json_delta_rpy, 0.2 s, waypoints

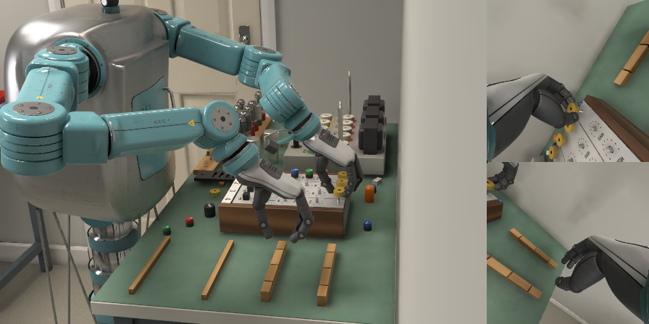R 486 -331 133, -1 0 -100, 100 0 -1, 30, tips 15 24 124, 24 69 126, 6 69 125. L 559 -68 102, 5 26 -96, -99 17 0, 17, tips 15 -30 124, 24 -62 125, 6 -62 125. Base. Camera 675 -1302 643, -23 90 -36, 97 23 -6

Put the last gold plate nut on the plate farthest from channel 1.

{"right": {"position": {"x": -0.1, "y": 0.0, "z": 0.2}, "thumb": {"thumb_x": 0.2, "thumb_y": 0.1, "thumb_z": 0.0}, "index": {"index_x": 0.0, "index_y": 0.6, "index_z": 0.0}, "middle": {"middle_x": 0.2, "middle_y": -0.1, "middle_z": -0.2}}, "left": {"position": {"x": -1.8, "y": 1.3, "z": -1.0}, "rotation": {"roll": -0.1, "pitch": 0.0, "yaw": -0.1}, "grip": 0.02, "thumb": {"thumb_x": 0.1, "thumb_y": -14.2, "thumb_z": -4.0}, "index": {"index_x": -1.0, "index_y": 5.8, "index_z": -1.6}, "middle": {"middle_x": -0.3, "middle_y": 8.0, "middle_z": -3.6}}, "base": {"forward": -0.1, "left": -0.1, "turn_left": 0.0}}
